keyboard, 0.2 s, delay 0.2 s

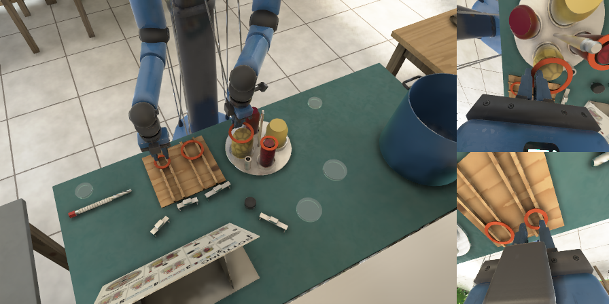R -238 945 616, 5 100 3, -98 6 -20, 27. L 26 865 696, -6 99 10, 41 11 -91, 10. Base. Camera 1013, 0 83 55, 100 0 0

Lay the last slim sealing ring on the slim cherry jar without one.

R> d6 f5 w1 e5 j1 L> x10
